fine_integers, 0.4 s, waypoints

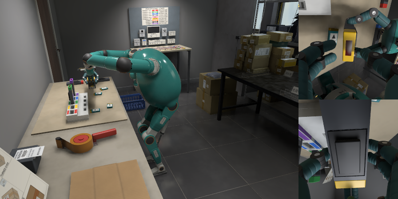R 500 -4 126, 0 71 -71, -100 0 -1, 51, tips 0 -34 145, 12 34 147, -12 34 146. L 499 70 189, 0 -70 -71, -1 -71 70, 38, tips 0 28 145, 12 -27 147, -12 -27 146. Base. Camera 489 1697 637, -24 -89 -38, -96 28 -3
49957,-382,12638,-17611,17565,7220,5144,0,-3421,14493,1152,3433,14666,-1151,3433,14644,49865,7003,18896,23655,-50,52,3783,0,2804,14494,1151,-2712,14674,-1151,-2666,14638,0,0,0

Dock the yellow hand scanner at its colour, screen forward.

49973,-393,12681,-17612,17561,7221,3666,0,-244,13352,1151,736,13967,-1152,737,13945,49794,4880,16688,23643,-97,136,2757,0,2232,14537,1152,-2029,14674,-1151,-2122,14637,2,13,1
